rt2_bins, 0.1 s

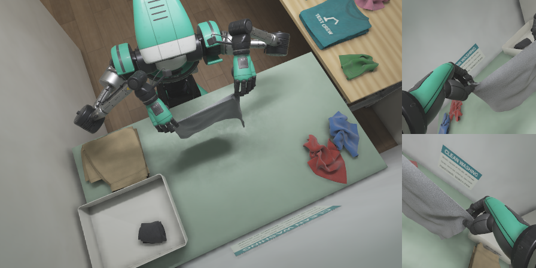R 457 -69 308, 18 16 -97, 95 21 21, 0, tips 20 42 123, 26 57 126, 3 57 125, -13 50 122, -28 52 109. L 430 203 382, 34 -6 -94, -92 17 -34, 0, tips 19 -45 121, 23 -59 126, 4 -52 123, -12 -51 122, -28 -53 109. Base. Camera 791 -33 1206, -28 6 -96, 29 96 -2

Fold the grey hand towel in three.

0 121 126 134 125 125 133 255 128 128 128 128 128 128 128 128 128 128 128 128 128 128 128 120 128 124 128 131 128 255 128 128 128 128 128 128 128 128 128 128 128 128 128 128 128 128 128 128
